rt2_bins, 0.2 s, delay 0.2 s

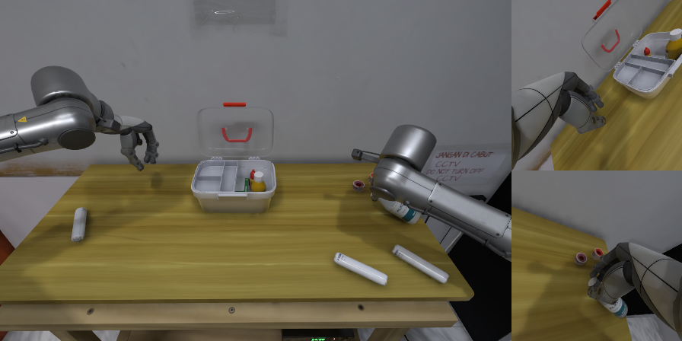R 684 -276 812, 0 0 -100, 91 -41 0, 18, tips 16 33 134, 26 68 135, 7 68 135, -11 45 63. L 635 331 912, 0 0 -100, -96 27 0, 18, tips 16 -34 134, 25 -68 136, 6 -68 136, -11 -44 72. Base. Head 5 37. Camera 142 8 1274, 80 7 -60, 9 -100 0

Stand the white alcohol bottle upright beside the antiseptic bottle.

0 120 110 144 128 128 128 247 128 128 128 128 128 128 128 128 128 128 128 128 128 128 128 128 128 128 211 128 128 128 128 128 128 128 128 128 128 128 128 128 128 128 128 128
